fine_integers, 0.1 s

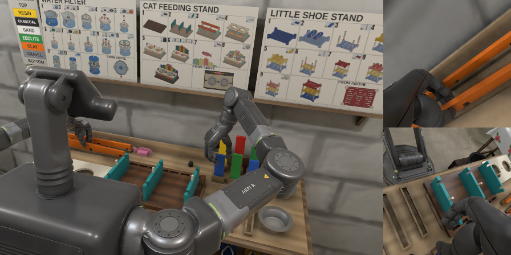R 531 -246 960, 14 -25 -96, -48 83 -29, 28, tips 15 25 125, 24 68 125, 6 68 126, -10 40 66, -21 39 59. L 643 394 832, 3 0 -100, -100 0 -3, 5, tips 15 -36 124, 24 -56 126, 6 -56 125, -10 -40 61, -21 -39 55. Base. Camera -284 -342 1510, 86 22 -47, 26 -96 3
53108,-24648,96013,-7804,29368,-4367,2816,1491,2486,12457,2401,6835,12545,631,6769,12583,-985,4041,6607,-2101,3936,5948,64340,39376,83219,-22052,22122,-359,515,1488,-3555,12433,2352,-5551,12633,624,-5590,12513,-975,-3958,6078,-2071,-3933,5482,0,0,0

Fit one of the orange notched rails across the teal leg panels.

53094,-24655,96022,-7803,29365,-4367,2819,1500,2494,12458,2383,6770,12544,628,6774,12579,-988,4041,6621,-2157,3978,5897,64335,39437,84770,-22050,22123,-357,0,1662,-5099,11902,2164,-4628,12309,593,-5011,12226,-981,-3966,5842,-2076,-3934,5329,4,11,-1
